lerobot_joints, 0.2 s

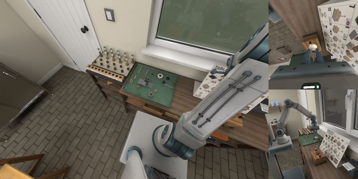R joints 11 24 -17 109 -27 48 -80, 457 -286 240, -14 -43 -89, 95 -30 -1, 17. Torso joints 540. Base. Camera -14 173 754, 47 18 -87, 35 -94 0
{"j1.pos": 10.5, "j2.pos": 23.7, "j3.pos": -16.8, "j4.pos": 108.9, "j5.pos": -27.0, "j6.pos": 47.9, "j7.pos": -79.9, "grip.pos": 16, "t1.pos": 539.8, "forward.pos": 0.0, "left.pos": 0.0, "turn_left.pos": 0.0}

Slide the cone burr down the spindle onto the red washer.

{"j1.pos": 16.0, "j2.pos": 24.9, "j3.pos": -19.7, "j4.pos": 107.4, "j5.pos": -25.4, "j6.pos": 44.7, "j7.pos": -88.1, "grip.pos": 0, "t1.pos": 540.2, "forward.pos": 0.0, "left.pos": 0.0, "turn_left.pos": 0.0}
